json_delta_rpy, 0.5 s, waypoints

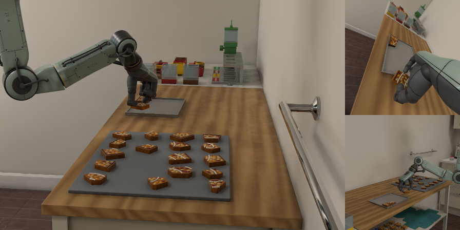R 500 182 47, 0 -2 -100, 64 77 -1, 25, tips 22 26 129, 22 85 131, 8 54 76, -13 52 67. Base. Camera 331 -1643 513, 15 95 -26, 99 -15 1

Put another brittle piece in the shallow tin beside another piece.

{"arm": {"position": {"x": 19.8, "y": 132.7, "z": -2.2}, "rotation": {"roll": 1.0, "pitch": 0.0, "yaw": 24.1}, "grip": 0.08, "thumb": {"thumb_x": 0.0, "thumb_y": 6.0, "thumb_z": -1.8}, "index": {"index_x": 1.0, "index_y": -7.3, "index_z": -2.6}, "middle": {"middle_x": 0.0, "middle_y": -0.4, "middle_z": 0.2}, "ring": {"ring_x": 0.0, "ring_y": 0.0, "ring_z": -0.1}}, "base": {"forward": -0.1, "left": 0.0, "turn_left": 0.0}}
